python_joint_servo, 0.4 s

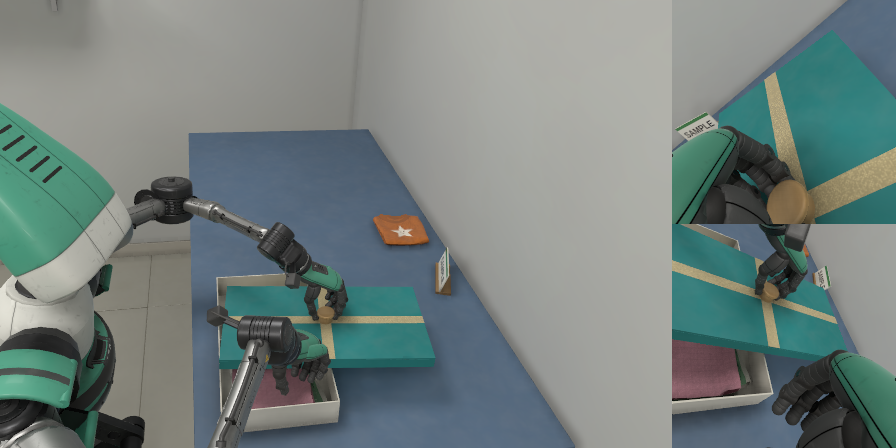R joints 107 59 -82 125 90 -64 18, 443 -81 215, 1 0 -100, 64 77 1, 28, tips 15 25 124, 21 68 125, 4 68 125, -12 68 122, -27 70 110. L joints 86 56 -75 113 51 -75 58, 561 184 128, 4 1 -100, -100 0 -4, 25, tips 17 -25 124, 21 -67 126, 4 -63 125, -12 -58 122, -27 -60 109. Torso joints 208. Base. Camera 310 -812 990, 21 83 -52, 98 -21 7
right.servo_j([1.863, 1.030, -1.430, 2.175, 1.566, -1.113, 0.321])
right.gripper.move(0.028)
right.move_thumb(0.015, 0.025, 0.124)
right.move_index(0.021, 0.068, 0.125)
right.move_middle(0.004, 0.068, 0.125)
right.move_ring(-0.012, 0.068, 0.122)
right.move_little(-0.027, 0.070, 0.110)
left.servo_j([1.497, 0.984, -1.304, 1.975, 0.896, -1.305, 1.015])
left.gripper.move(0.025)
left.move_thumb(0.017, -0.025, 0.124)
left.move_index(0.021, -0.067, 0.126)
left.move_middle(0.004, -0.063, 0.125)
left.move_ring(-0.012, -0.058, 0.122)
left.move_little(-0.027, -0.060, 0.109)
torso.move(0.208)
base.move(0.000, 0.000, 0.000)

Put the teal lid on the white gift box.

right.servo_j([1.865, 1.031, -1.428, 2.176, 1.568, -1.115, 0.321])
right.move_index(0.021, 0.069, 0.125)
right.move_little(-0.027, 0.070, 0.109)
left.servo_j([1.500, 1.020, -1.304, 1.934, 0.996, -1.165, 0.798])
left.gripper.move(0.010)
left.move_thumb(0.018, -0.043, 0.119)
left.move_index(0.021, -0.053, 0.122)
left.move_middle(0.005, -0.058, 0.123)
left.move_ring(-0.012, -0.059, 0.122)
left.move_little(-0.028, -0.060, 0.109)
